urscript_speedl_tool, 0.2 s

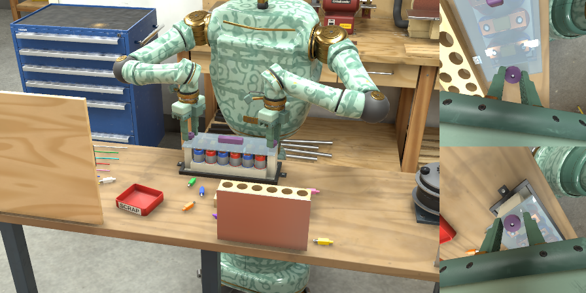R -105 799 1524, 0 100 0, 61 0 79, 36. L 158 797 1464, 0 100 0, 60 0 80, 25. Base. Camera 917, -1 49 87, 100 1 0

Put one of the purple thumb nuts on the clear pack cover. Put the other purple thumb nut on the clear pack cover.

speedl(in_tool([0.000, 0.000, 0.000, 0.00, 0.00, 0.00]), a=5) # right
rq_move(159) # right
speedl(in_tool([0.000, 0.000, 0.000, 0.00, 0.00, 0.00]), a=5) # left
rq_move(162) # left
set_base([0.000, 0.000, 0.00])
